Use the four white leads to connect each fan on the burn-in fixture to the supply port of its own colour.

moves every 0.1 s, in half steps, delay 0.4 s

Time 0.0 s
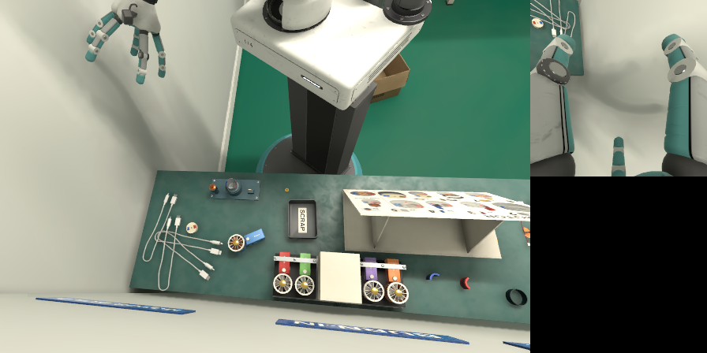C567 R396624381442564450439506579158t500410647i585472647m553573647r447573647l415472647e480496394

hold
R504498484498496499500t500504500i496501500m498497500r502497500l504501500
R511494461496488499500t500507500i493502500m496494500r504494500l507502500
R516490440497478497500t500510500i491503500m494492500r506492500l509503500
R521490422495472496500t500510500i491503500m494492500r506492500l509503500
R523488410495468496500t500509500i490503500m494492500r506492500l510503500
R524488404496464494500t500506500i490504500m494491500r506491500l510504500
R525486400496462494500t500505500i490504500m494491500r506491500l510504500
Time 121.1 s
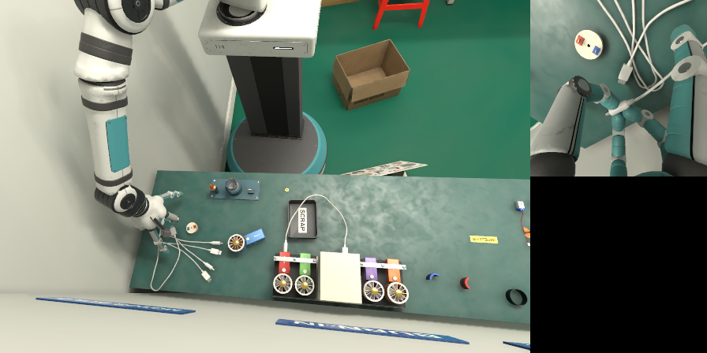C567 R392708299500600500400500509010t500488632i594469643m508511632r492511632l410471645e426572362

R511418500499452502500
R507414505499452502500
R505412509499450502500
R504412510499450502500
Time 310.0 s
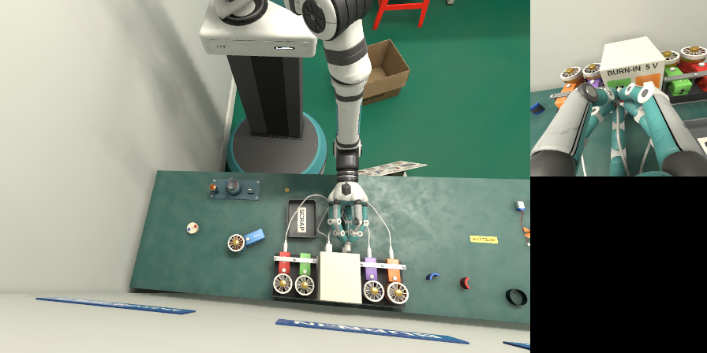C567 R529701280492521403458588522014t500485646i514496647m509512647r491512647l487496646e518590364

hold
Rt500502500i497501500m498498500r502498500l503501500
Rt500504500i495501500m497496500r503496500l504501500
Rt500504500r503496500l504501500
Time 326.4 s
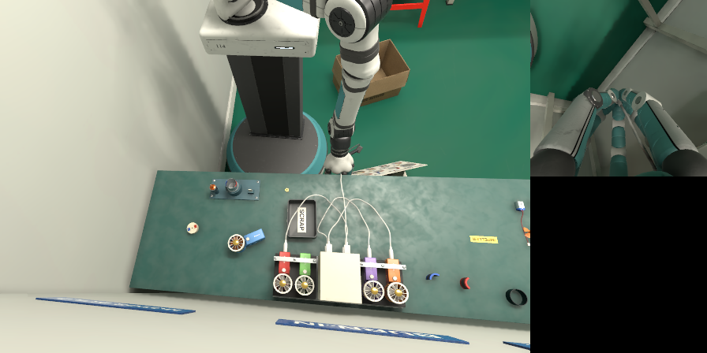C567 R535759341500590456466459415007t500488648i510497650m506509649r493510648l488496648e530600373

Rl512504493
hold
hold
R500474511500504500500
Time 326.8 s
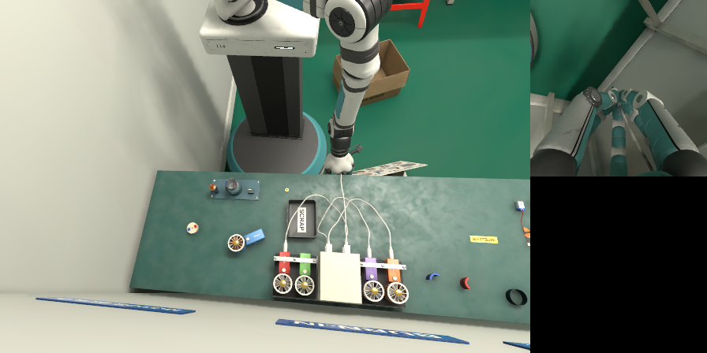C567 R535759341500590456466459415003t500490646i508498647m505507647r494508647l489497646e530600373

R501448520503506499500
R502428527503508499500
R500418526501512498500
R500408517500516496500
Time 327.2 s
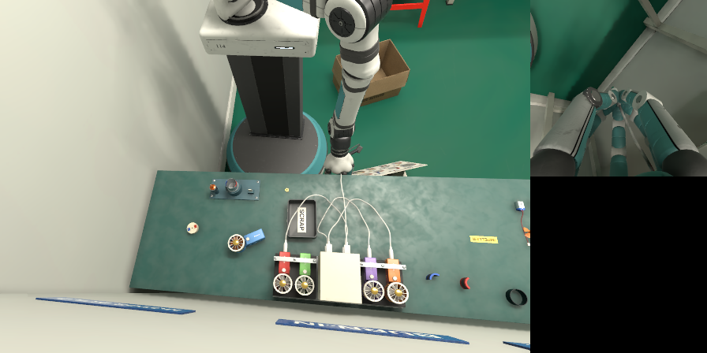C567 R535759341500590456466459415003t500490646i508498647m505507647r495508647l490497646e530600373

R499404508500518494500
R499404502499518491500
R498404499498520488500
R493404495496524488500
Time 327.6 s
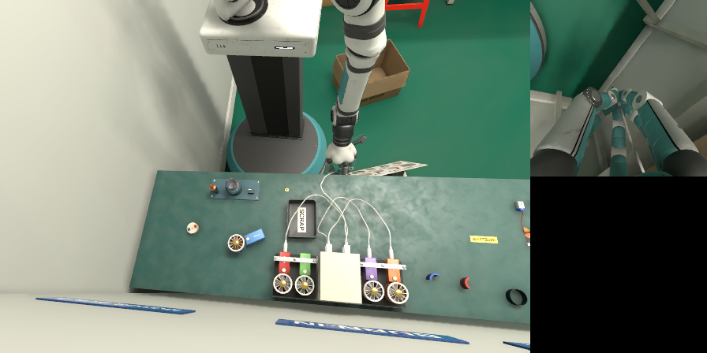C567 R535745346498591458460460417003t500490646i508498647m505507647r495508647l490497646e531586377

R490406492495528485500
R484420485492534482500
R476436480489538480500
R471454475487540480500
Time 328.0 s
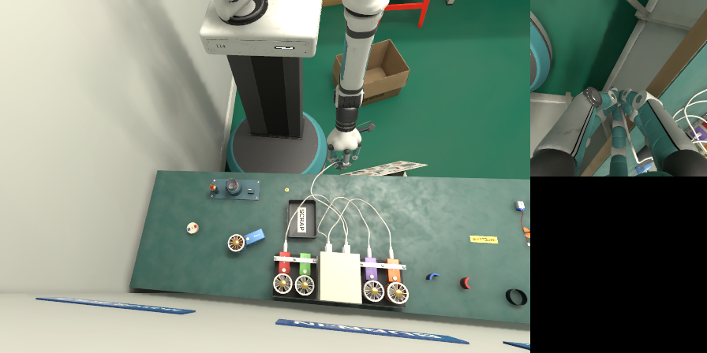C567 R535724346499590457447463424003t500490646i508498647m505507647r495508647l490497646e524566383

R469466475487542480500
R468470472487542478500
R467472474486540477500
R467472474486540477500
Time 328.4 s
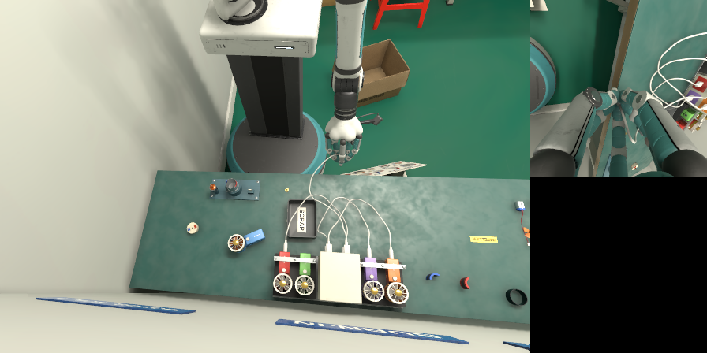C567 R532706343499588453425468442003t500490646i508498647m505507647r495508647l490497646e515552388

R469472475486538477500
R469474475486538475500
R470474473485538472500
R469476470485538472500
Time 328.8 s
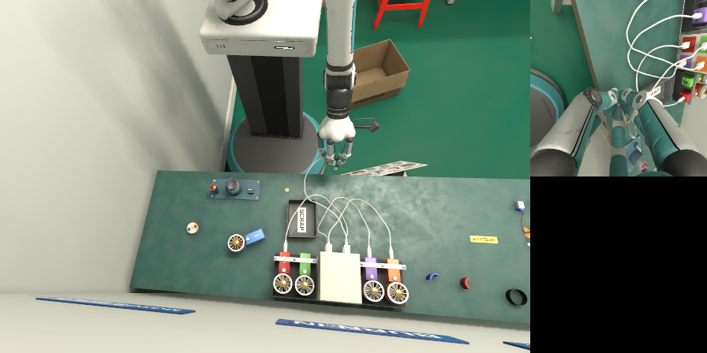C567 R526700337498583445407478471003t500490646i508498647m505507647r495508647l490497646e510548388

R469482470485536472500
R470486468485536472500
R472490467485536472500
R473494465486536471500
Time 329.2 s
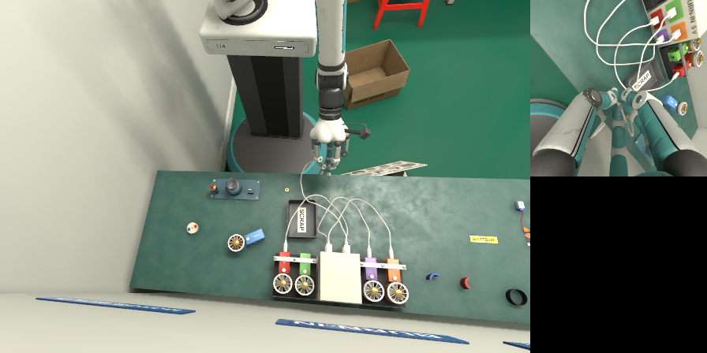C567 R519694330496578437400496501003t500490646i508498647m505507647r495508647l490497646e506546387

R472498463484536470500
R472498463484534470500
R472498463485534468500
R472498463485532468500
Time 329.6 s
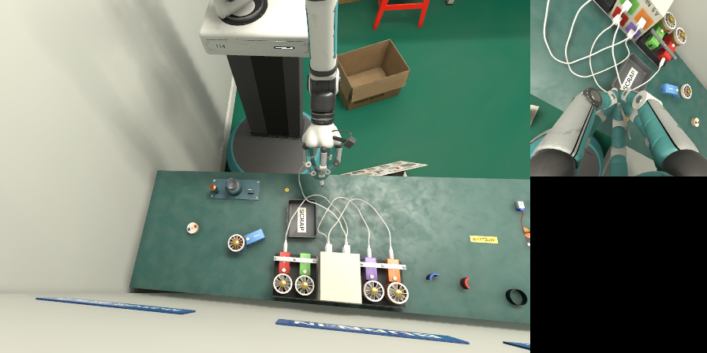C567 R513691322494571430407521530003t500490646i508498647m505507647r495508647l490497646e502547383

R472500463483532467500
R476504462484530465500
R481508462484528465500
R485516464485528464500
